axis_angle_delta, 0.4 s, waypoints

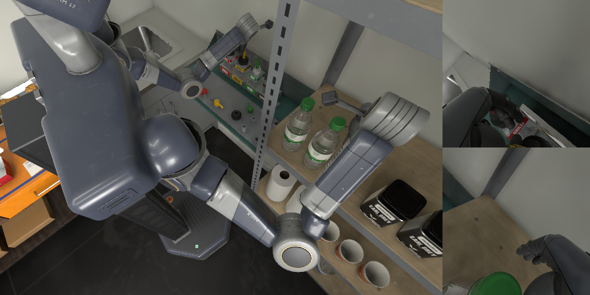R 490 -351 1233, 0 -1 -100, 94 34 0, 96, tips 15 -12 123, 21 106 124, 4 106 125, -13 107 122, -28 104 102. L 593 266 1053, 3 0 -100, -26 -97 -1, 14, tips 12 -45 118, 24 -74 125, 6 -75 126, -10 -41 66, -21 -39 59. Base. Camera 59 -432 1744, 23 43 -87, 82 -57 -7

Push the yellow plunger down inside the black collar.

right position: 0.3 -0.4 -0.2; rotation: 0.62 0.78 -0.08 0.2
left position: 0.3 -1.7 -1.6; rotation: 0.00 0.22 -0.98 6.3; gripper: 2.1; thumb: 0.3 1.3 0.7; index: 0.0 0.7 0.0; middle: 0.0 0.9 0.0; ring: 0.0 0.0 0.0; little: 0.0 -0.1 0.0
base: 0.0 -0.1 -0.1
